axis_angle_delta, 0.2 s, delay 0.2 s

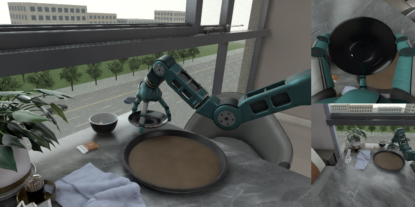R 549 -344 51, 0 -1 -100, -56 83 -1, 148, tips 0 -88 150, 73 42 151, -72 42 152. Camera 688 478 448, -18 -91 -36, -98 18 4

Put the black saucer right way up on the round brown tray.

position: -2.8 9.5 0.1; rotation: 0.05 0.06 1.00 7.3; gripper: 13.9; thumb: 0.1 2.1 0.6; index: -2.7 -2.2 0.7; middle: 2.3 -1.6 0.6
